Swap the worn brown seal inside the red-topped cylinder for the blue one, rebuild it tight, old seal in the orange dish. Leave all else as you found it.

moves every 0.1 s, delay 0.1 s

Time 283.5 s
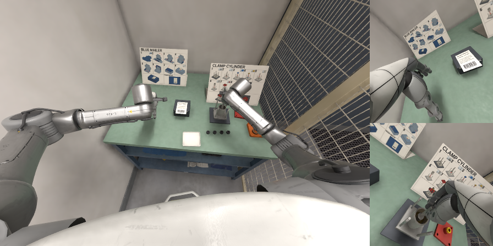C555 R568647404500600500507500600000t517541634i526559636m506554634r489547560e608612301 L459633374500600500518500402104t509510633i525388635m506387635r489387631e387578300

Rt494512496
Rt494512496i497487495
R500498498501500501500t494512496
R500498497502500502500t494512496
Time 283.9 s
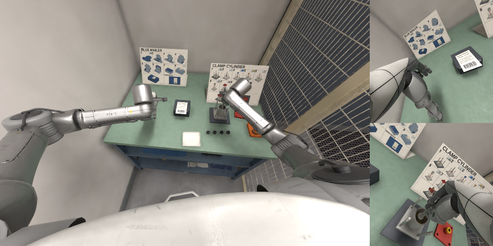C555 R568647404500600500507500600000t517541634i527559636m506554634r489547560e608612301 L459633374500600500518500402104t509510633i525388635m506387635r489387631e387578300

R500497495503500504500t494512496
R500497495503500504500t494512495
R500498496502500503500t494512496
R500498498501500502500t494512496
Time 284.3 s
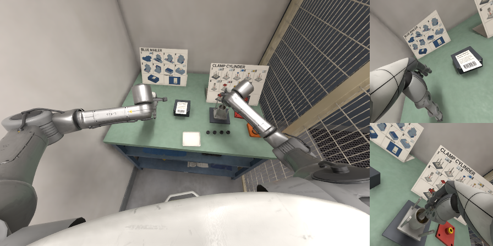C555 R569647403495600503507497600000t517541634i527559636m506555634r489547560e610614298 L459633374500600500518500402104t509510633i525388635m506387635r489387631e387578300

Rt494512496
Rt494512496
Rt494512496
Rt494512496
Rt494512496
Rt494512495
Rt494512495
Rt494512496i495487495
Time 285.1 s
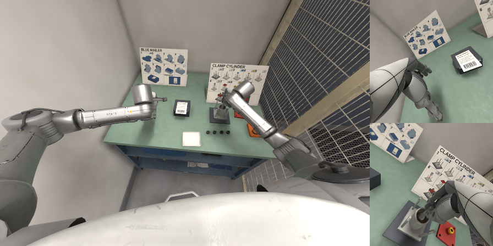C555 R569647403493600504507497600000t517541634i527559636m506555634r489547560e610614297 L459633374500600500518500402104t509510633i525388635m506387635r489387631e387578300

R499498498500500502500t494512496
R499498498500500503500t494512496
R500498499t495512495i497488495
R500499499t495512495m501501501
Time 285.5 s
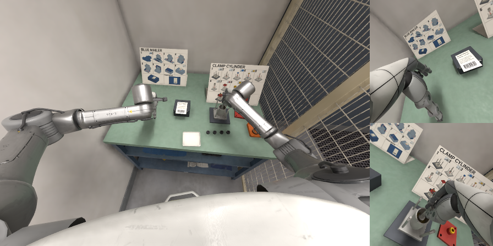C555 R568647402491600504507497600000t517541634i526560636m506554634r489547560e610614296 L459633374500600500518500402104t509510633i525388635m506387635r489387631e387578300

Rt494512495
R499500498t495512496
R499500498t495512496m500502501
R499501498t495512496
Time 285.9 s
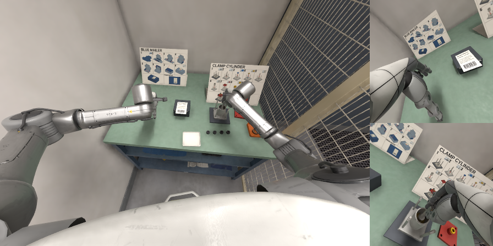C555 R569647403491600504507497600000t517541634i526559636m507554634r489547560e610614296 L459633374500600500518500402104t509510633i525388635m506387635r489387631e387578300

R499502499t495512496
R500502499t495512496
Rt494512496
R500502499499500500500t494512496
